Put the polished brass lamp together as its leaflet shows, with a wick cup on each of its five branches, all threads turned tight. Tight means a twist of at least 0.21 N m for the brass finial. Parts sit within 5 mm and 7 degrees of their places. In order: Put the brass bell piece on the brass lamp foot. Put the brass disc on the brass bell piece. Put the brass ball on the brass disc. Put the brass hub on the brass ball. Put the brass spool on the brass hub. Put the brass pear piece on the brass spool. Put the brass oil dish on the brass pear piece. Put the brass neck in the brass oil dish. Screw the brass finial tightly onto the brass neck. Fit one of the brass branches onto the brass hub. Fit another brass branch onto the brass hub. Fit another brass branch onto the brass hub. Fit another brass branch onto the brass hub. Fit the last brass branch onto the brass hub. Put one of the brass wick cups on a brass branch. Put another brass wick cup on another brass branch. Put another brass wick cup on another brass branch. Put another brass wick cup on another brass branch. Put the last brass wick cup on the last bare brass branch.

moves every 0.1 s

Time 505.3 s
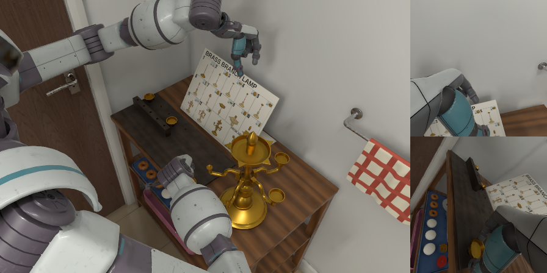C548 R485767439526596505497496600025t521526653i522588655m508554592e522704307 L533667482520597484436500423036t521480653i522404655m509446592e407664506

R500499500t501513497i502484497
R500493500i502486497m500500496
R500486500t501515497i502485497m500500496e507493503
R500476500500498500500m500500496
R499468499499496500500m500500496
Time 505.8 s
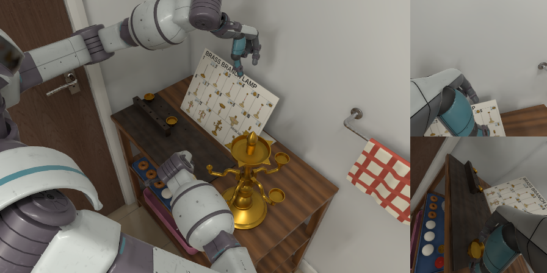C548 R485760439526596505495496600023t521527653i522587655m509554585e524701308 L533667482520597484436500423036t521480653i522404655m509446592e407664506

R500457499500493500500m500500496
R500450498500491500500
R502445496500489500500m500500496e521464499
R502443496500488500500e522460498
R505443494500488500500e520459495
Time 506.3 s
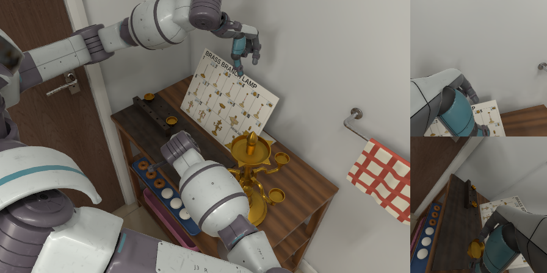C548 R486732438526596511476495597023t521527653i522587655m509554580e534685307 L533667482520597484436500423036t521480653i522404655m509446592e407664506

R508445492500488500500m500501499e517458491
R517452485500487500500
R527460476500487500500
R532475465500487500500
R534488458500487500500
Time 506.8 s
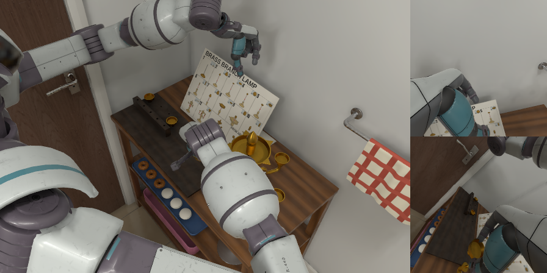C548 R497712426524596517454495589024t521527653i522587655m509555579e539664292 L533667482520597484436500423036t521480653i522404655m509446592e406664506

R533496453500488500500
R531499451500488500500
R529501450500489500500
R527503450500490501500
R522505456500491501500
